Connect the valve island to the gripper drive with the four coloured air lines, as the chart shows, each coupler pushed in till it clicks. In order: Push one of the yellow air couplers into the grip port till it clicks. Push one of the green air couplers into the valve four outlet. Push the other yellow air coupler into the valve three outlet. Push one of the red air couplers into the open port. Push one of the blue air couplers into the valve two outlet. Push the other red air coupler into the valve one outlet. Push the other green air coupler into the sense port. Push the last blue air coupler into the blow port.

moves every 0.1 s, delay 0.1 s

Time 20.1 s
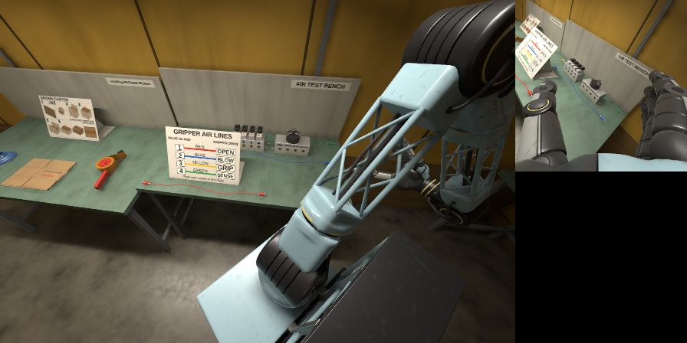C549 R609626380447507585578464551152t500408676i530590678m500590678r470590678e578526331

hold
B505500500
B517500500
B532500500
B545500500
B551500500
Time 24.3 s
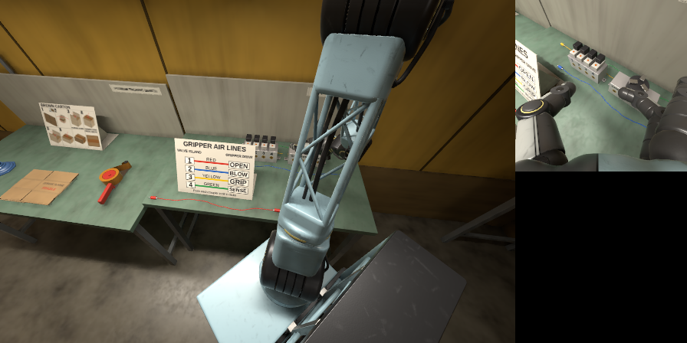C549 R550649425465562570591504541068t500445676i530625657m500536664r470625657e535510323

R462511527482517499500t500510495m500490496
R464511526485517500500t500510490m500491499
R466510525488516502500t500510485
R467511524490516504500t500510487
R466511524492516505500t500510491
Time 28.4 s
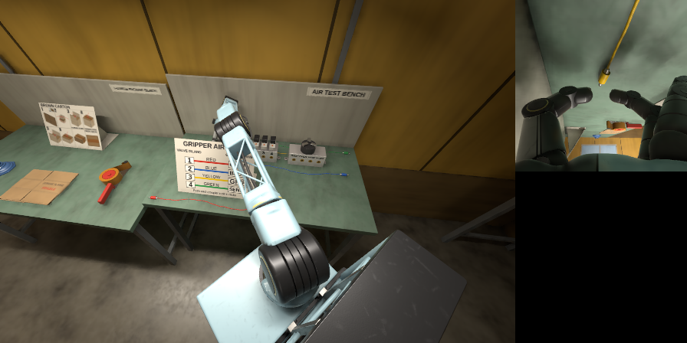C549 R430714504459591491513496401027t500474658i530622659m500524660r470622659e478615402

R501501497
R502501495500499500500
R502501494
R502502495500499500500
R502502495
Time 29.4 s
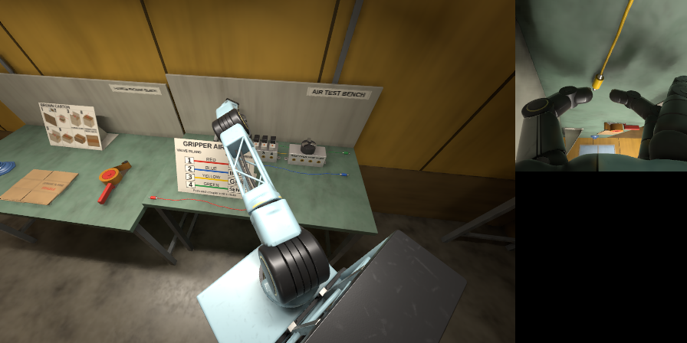C549 R432717501459591490514496401027t500474658i530622659m500524660r470622659e476612401

R501505500
R501506500
R500505500
R499506500
R500505500
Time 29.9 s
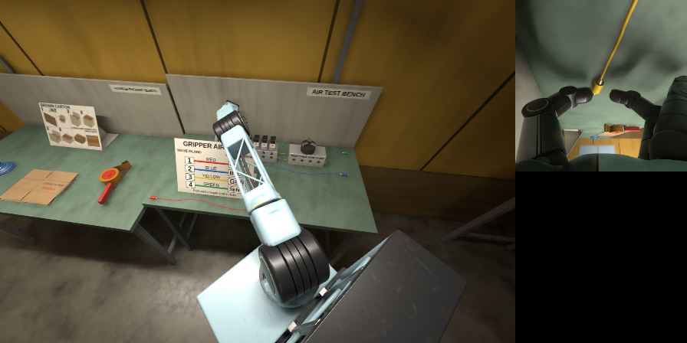C549 R432719501459591490514496401027t500474658i530622659m500524660r470622659e477614401

R500505500
R500504500
R500504500
R500503500
R500504500
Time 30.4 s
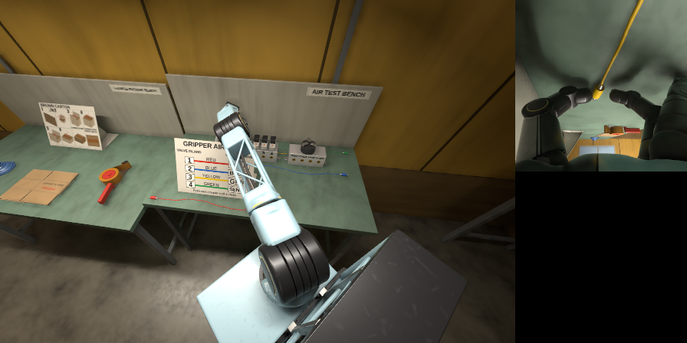C549 R432722501459591490514496401027t500474658i530622659m500524660r470622659e477616401

R500504500
R500504500
R500505500i500503498
R500505500
R501506500i500502498
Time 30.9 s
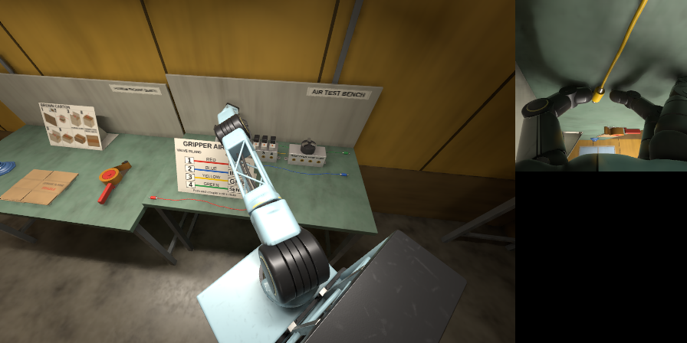C549 R432724501459591490514495401026t500474658i530625657m500524660r470622659e477618402

R500500500500500500500
hold
R500500500t500499500
Ri500499501
hold
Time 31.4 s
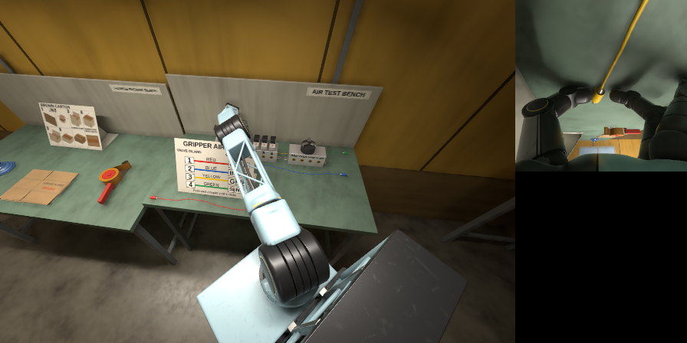C549 R432724501459591489514495401027t500474658i530626656m500524660r470622659e477619402

Ri500498501
R500500500501500500500t500502500m500498500r500503497
Rt500505500i500499501m500495500
hold
R500500500t500504500m500495500r500503497
Rt500503500m500495500
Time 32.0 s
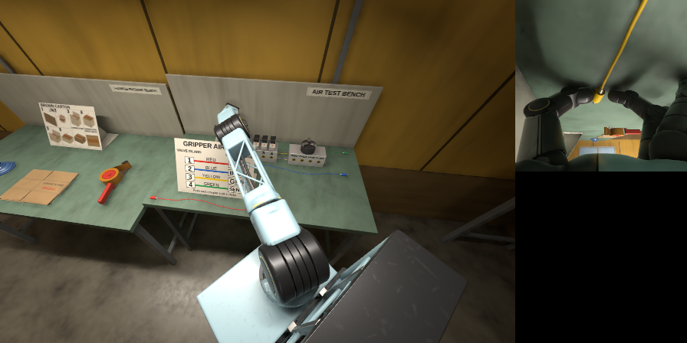C549 R432724501459591490514495401020t500477658i530626656m500520660r470621660e477618402

Rt500503500m500495500
Rt500503500m500495500
Rt500502498i500498502m500495497r500503497
Rt500509494i500494505m500484490r500500499
Rt500515490i500493506m500476483r500497503
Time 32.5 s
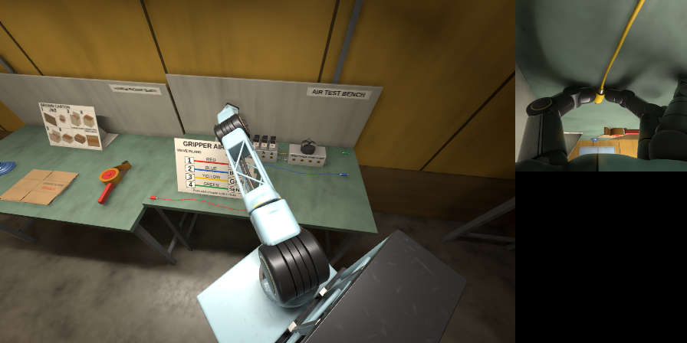C549 R432724501459591490514495401011t500480658i530625657m500515660r470620661e477618402

Rt500516490i500493506m500475484r500494504
Rt500518489i500493506m500474483r500494504
Ri500493506m500474484r500493505
R500501501501500501500i500493506r500492505
Rt500519488i500493506r500492505
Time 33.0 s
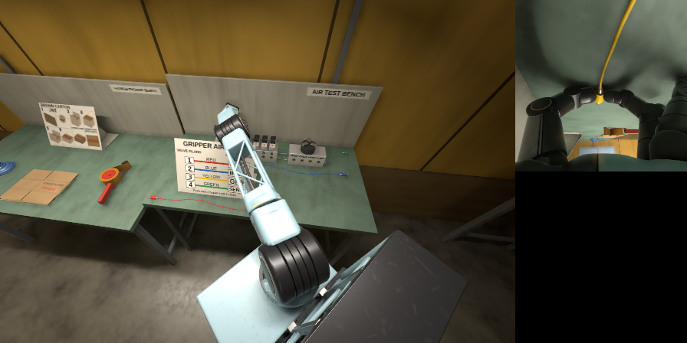C549 R432724501459591489514495401009t500481658i530623658m500513659r470611668e477618402

R500500501r500493504
R500495501i500492506m500473482r500493504
R499487501i500491507
R497475499502499500500i500492506r500496502
R495465497504498500500t500517489i500492505m500476484r500497501
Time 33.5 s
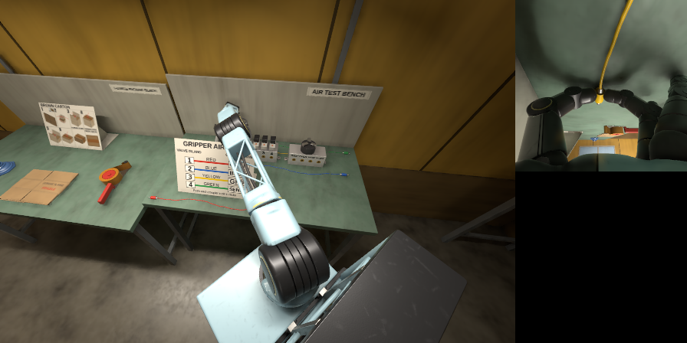C549 R432721501459591490514495401009t500481658i530616664m500513659r470601674e477616402

R492458495506498500500t500514491i500492505m500480488r500497501
R489456493508497500500t500513492i500492505m500481489r500496501
R484455492510496499500t500511493i500492505m500485492r500495502
R481453491511495498500t500510494i500492505m500486493
R479452490512494498500t500512493i500492504m500484491r500499501
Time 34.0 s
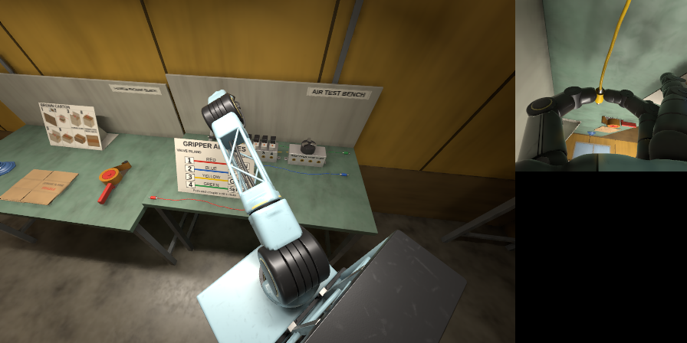C549 R427700499459591499519508402009t500481658i530605672m500513660r470594676e471592393

R478453491512494499500t500511494m500485492r500499500
R477454492511495499500t500512493m500484491r500501500e485464472
R476456492510495499500t500511493i500496501m500485492r500499500
R474458493508495500500t500509495i500496501m500488494r500500499
R475459494507496500500i500498501
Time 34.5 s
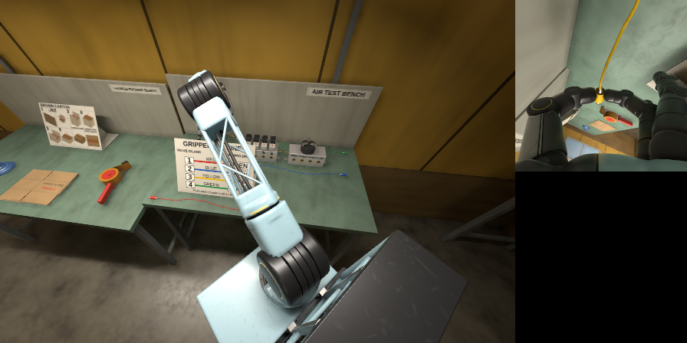C549 R414675494459590515530528409009t500481658i530596676m500513660r470593677e463569378

R476461496505496500500t500509494r500502500
R474462495504496501500i500501500r500502500
R475463497504497502500
R475464497504497502500
R475465497504497502500
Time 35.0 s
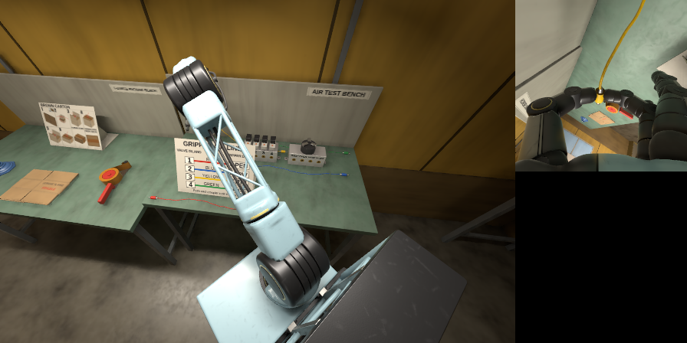C549 R401653492457588521536538414009t500481658i530594677m500513660r470594676e461561370

R474465497504497502500
R475465497504497502500
R475465497504497503500
R477466497504497503500
R478466495504496502500
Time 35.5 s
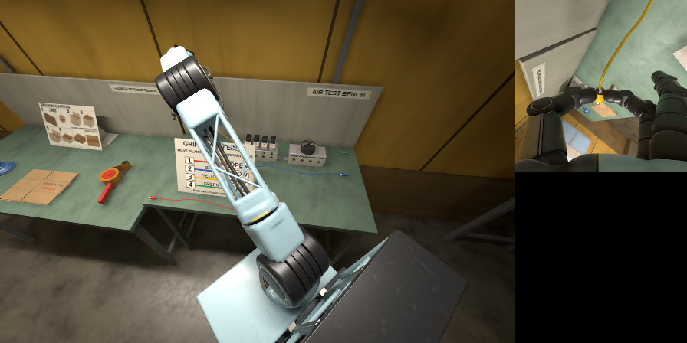C549 R385632490452584525539546420009t500481658i530594677m500513660r470594677e459557365

R480467494504496502500
R482469493504496502500
R487471492504495501500
R491472490505495500500
R497474486505494499500
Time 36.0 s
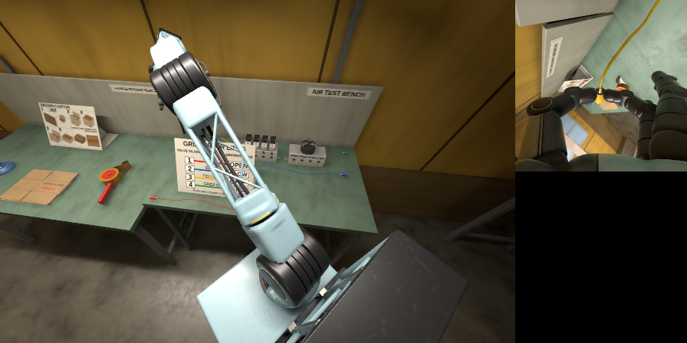C549 R376617487448581527543552426009t500481658i530594677m500513660r470594677e459554362

R501477484505493498500
R501486490e499491491
Rt500510493m500487493
Rt500509494m500488494
hold
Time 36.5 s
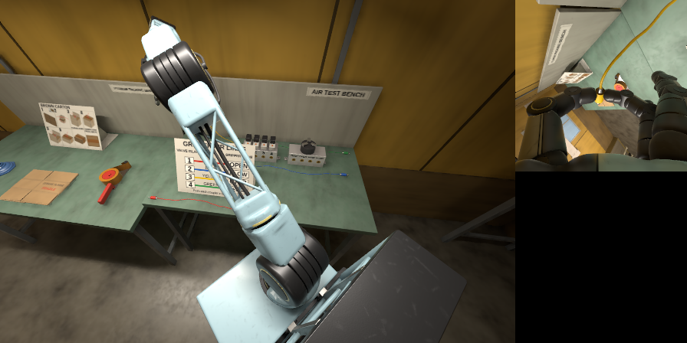C549 R376608482447580527550555434009t500481658i530594677m500513660r470594677e459548357

R501499500500499500500
hold
hold
hold
hold
